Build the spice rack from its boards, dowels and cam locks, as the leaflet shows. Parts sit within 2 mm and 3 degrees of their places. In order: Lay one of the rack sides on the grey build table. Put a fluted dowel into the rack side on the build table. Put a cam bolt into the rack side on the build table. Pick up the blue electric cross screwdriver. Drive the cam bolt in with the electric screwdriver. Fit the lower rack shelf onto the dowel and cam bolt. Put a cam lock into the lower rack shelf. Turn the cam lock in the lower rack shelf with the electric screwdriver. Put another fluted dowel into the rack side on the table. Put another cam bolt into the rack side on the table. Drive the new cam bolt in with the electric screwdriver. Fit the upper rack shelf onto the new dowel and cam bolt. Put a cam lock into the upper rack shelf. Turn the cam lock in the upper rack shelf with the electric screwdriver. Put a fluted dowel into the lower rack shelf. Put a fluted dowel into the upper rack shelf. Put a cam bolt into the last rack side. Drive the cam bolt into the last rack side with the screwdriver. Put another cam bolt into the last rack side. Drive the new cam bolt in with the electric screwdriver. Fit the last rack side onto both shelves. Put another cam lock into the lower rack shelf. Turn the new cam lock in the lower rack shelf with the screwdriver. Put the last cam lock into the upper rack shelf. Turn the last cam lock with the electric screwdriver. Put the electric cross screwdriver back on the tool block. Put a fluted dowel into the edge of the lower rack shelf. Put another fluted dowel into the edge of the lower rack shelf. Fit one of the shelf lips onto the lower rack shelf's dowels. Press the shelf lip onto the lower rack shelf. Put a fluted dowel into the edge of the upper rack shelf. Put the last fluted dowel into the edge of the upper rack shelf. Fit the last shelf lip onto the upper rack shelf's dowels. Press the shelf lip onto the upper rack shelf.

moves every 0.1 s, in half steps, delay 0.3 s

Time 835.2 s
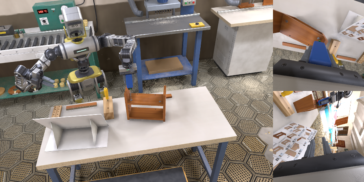C538 R358694532590536478536407494024e277727582 L473716553500600499401500488042e478675624

L500510500
L500514500
L502516501
L502520501
L501518503
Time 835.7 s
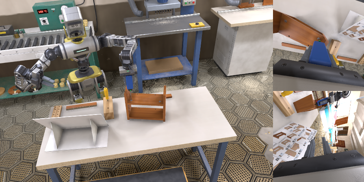C538 R358694532590536478536407494024e277727582 L473718554501600499401500488042e479677625

L502520501
L502520501
hold
hold
hold
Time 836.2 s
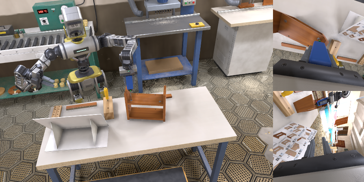C538 R358694532591536478536407494024e277727582 L473719554500600498401500488042e480677625

hold
hold
hold
hold
hold
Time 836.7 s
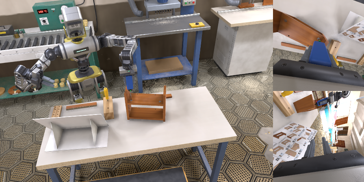C538 R358694532591536478536407494024e277727582 L473719554501600498401500487042e480677625

hold
hold
hold
hold
hold
hold
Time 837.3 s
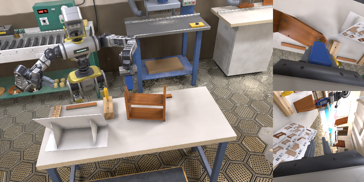C538 R358694532591536478536407494024e277727582 L473719554500600498401500486042e480677625

hold
hold
hold
L500512500
L500502500
L502486501
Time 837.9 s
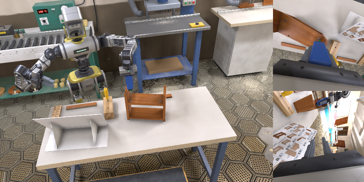C538 R358694532591536478536407494024e277727582 L473719554500600498401500487042e480677625

L501468503
L499450502
L497446501
L498466499
hold
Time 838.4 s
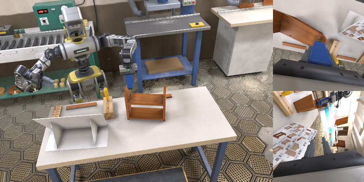C538 R358694531590536478536407494024e277727582 L474716554500600500401500488042e479676624

hold
hold
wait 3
L498476499
L494454498498502499500
L488442492484516497500
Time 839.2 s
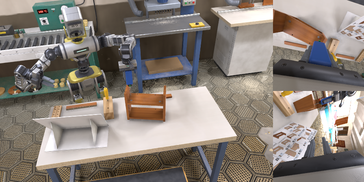C538 R358694532590536478536407494024e277727582 L473709554500600500401500488042e477672623

L482446485471528492500
L471456486468536494500
L458468488472542495500
L448486493479548495500
L441506499486550497500
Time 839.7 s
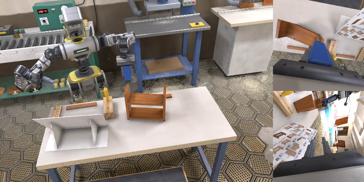C538 R358694531590536478536407494024e277727582 L472699552502600491400502496042e477668626

L437526506496550499500
L432542513503552499500
L435558518508552496500
L442568523512550496500e498520489
L447574526515548494500e493522483
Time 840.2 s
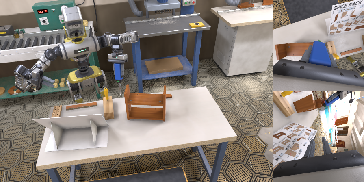C538 R358694532590536478536407494024e277727582 L456697551496596472410509542042e481670630

L452576528516548491500
L457578528516548489500
L459578526516548489500
L459576526514548490500
L460568524510546491500
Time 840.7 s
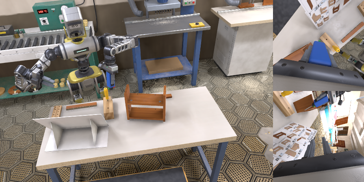C538 R358694532590536478536407494024e277727582 L442714556490598484437506578042e480677626

L465554518505538491500
L471540511500528494500
L483520507499514497500
L495504503500504500500
hold
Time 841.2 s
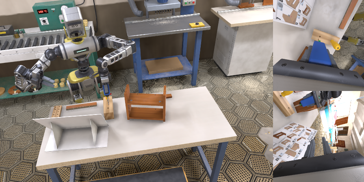C538 R358694532590536478536407494024e277727582 L430736563498600500481500598042e476685619

hold
hold
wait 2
L499518502
L497540503
L497552501
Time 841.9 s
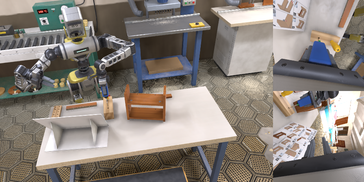C538 R358694532590536478536407494024e277727582 L427739564499600500488500599042e475686618

L498552499
L500552500
L500548500
L500538500
L500526500
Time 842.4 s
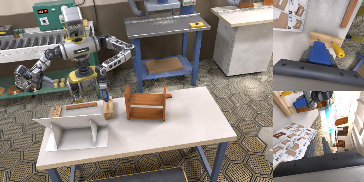C538 R358694532590536478536407494024e277727582 L427748564499600500488500599042e475691618

L500514500
hold
hold
L500498500
hold
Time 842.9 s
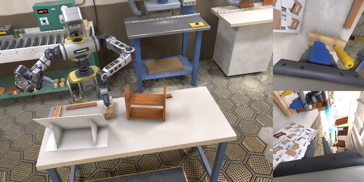C538 R358694532590536478536407494024e277727582 L427759564499600500487500599042e475696618

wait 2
R489520502510502501496 L500500500500500500528
R478544503520506503500 L500496500
R466564506530510506500 L500478500
R459580509537512508500 L500456500
R452594511544514508500 L499430502
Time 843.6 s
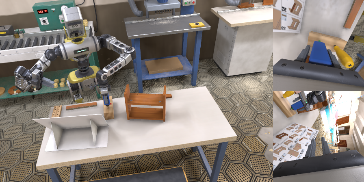C538 R356697532590538479537408489020e277728583 L427759564499600500488500599069e475696618

R447602514546516507500 L502408501
R444604517547516510500 L516398503494500504500
R443604519547516512500 L532400506488498511500
R444602521547518512500 L555416512476498521500
R441602524547518510500 L571432515463498530500
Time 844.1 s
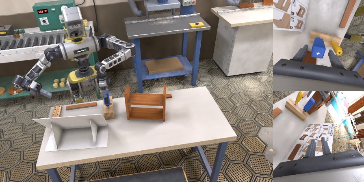C538 R345719534585550484538420454020e272734595 L427744564499600500488500599070e475689618

R440600526545520511500 L579440522457498532500
R442598527543520510500 L580440525457496532500
R440598528543520510500 L578438524457496532500
R441598531542522512500 L578438524456494531500
R445588530540520512500 L578438526456492531500
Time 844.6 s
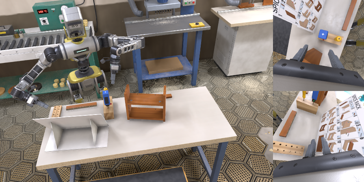C538 R327750541577563496531456416020e268738609 L445720569476592469482527595070e493686642

R451578528535518510500 L576438530456492530500
R461562523527516509500 L570442536458488526500
R471546518519512506500 L564446541458486524500
R484524509511506504500 L552456539465488518500
R495508503 L538470532475490513500
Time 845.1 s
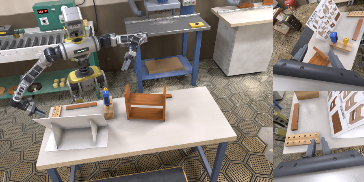C538 R312775549572569507516493402020e267739617 L466703577457560433464556574070e500693678

L520486517487494508500
hold
L500500500500500500500
hold
hold
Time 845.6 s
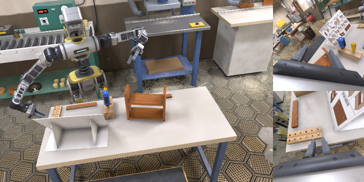C538 R309779551570571509512500401020e266739618 L476694585457536417450567555070e496692700

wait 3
R520502503
R542508506
R555516506
R555522506
R537528504
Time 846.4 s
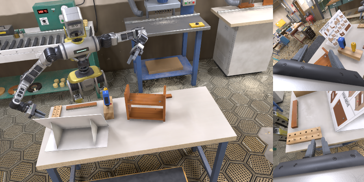C538 R311779551570571509512500401020e267739618 L476694585457536417450567555070e496692700

R514534503
R502532501
R498522499
R500510500
R500504500
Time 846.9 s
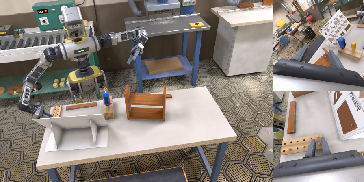C538 R322786553570571509512500401020e270743619 L476694585457536417450567555070e496692700

hold
hold
R500500500500498500480
hold
hold
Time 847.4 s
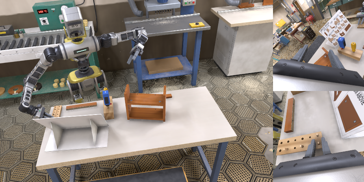C538 R322789553570571509512500401020e271744619 L476694585457536417450567555070e496692700

hold
R500496500
R500478500
R500456500
R500432500
R500416500
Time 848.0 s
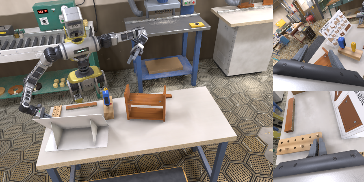C538 R322789553570571509513500401006e271744618 L476694585457536417450567555070e496692700

R500410500500500500500
R500412500
R500428500
R500446500
R500470500
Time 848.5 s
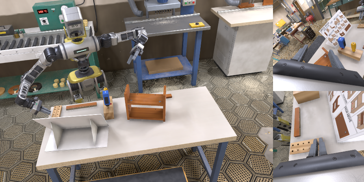C538 R322770553570571509512500401006e267739617 L476694585457536417450567555070e496692700

hold
hold
hold
hold
hold
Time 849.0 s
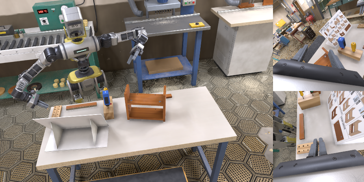C538 R322757553570571509513500401006e265735615 L476694585457536417450567555070e496692700

R502502501
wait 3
B500500503
B499500510
B497500521
B495500533
R503498499 L501500503 B494500543
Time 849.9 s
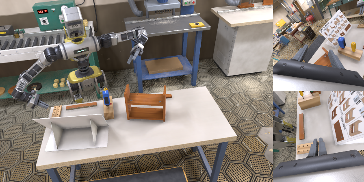C538 R322758553570571509513500401006e265736615 L476694585457536417450567555070e496692701

L501500503 B493500552
B492499560
L499500502 B491499567
L499500502 B490499571
L502500501500498500500 B490500574
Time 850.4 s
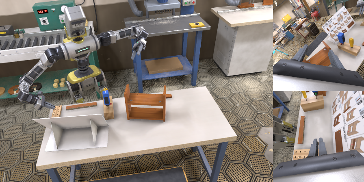C538 R337758549568571519527500404006e271735603 L485694603469536412443567548070e488692720

B490500576
L500500500 B490499576
B490499574
B491499570
B491499564
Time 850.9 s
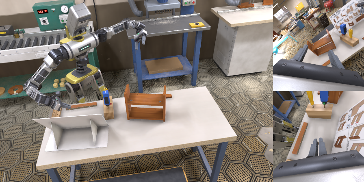C538 R367758549560571537552500415006e288735583 L494694642496536407432567529070e464692755

B492500557
B493500550
B495500541
L501500497 B496500530
R499502498 B498500519
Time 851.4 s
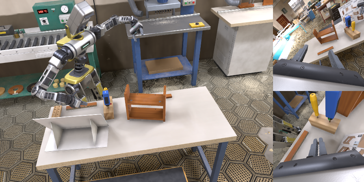C538 R393758556549571551572500431006e309735568 L492694679520536409426567511070e434692781

L501500497500502500500
R497500499 L501500497
hold
hold
hold
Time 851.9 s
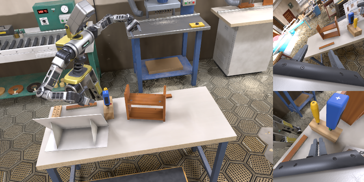C538 R403758561543571556579500439006e318736565 L489694693529536411426567503070e421692788

hold
R512484487492492493500
R524464472483482484500
R534452465475474477500
R543448465469470473500
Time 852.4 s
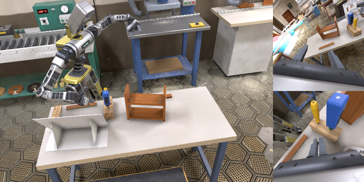C538 R403757560543571556579499439006e318736565 L489694692528536411426567504070e422692788

R548446467466468472500
R550448471464466473500
R554454478464466473500
R555456484464468473500
R556458488463468476500
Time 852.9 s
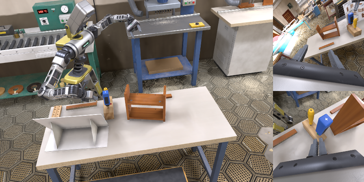C538 R413745552546574549588470464006e326728555 L489694692528536411426567504070e422692788

R559462493462468477500
R560466499462468477500
R560470504462466478500
R562472507462466481500
R563474511460466482500
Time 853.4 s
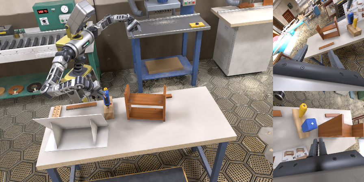C538 R430732548550579536581443513006e337718547 L490694692528536411426567504070e422692788

R562478516461466484500
R562482521460464487500
R563486522459464489500
R563488524460464491500
R561490528459464494500
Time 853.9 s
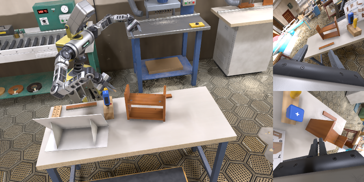C538 R445726550553581524561443555006e354718546 L490694692528536411426567504070e422692788

R558494531460464495500
R556500532461464497500
R557504534460462500500
R554506536459462503500
R549510536461462506500
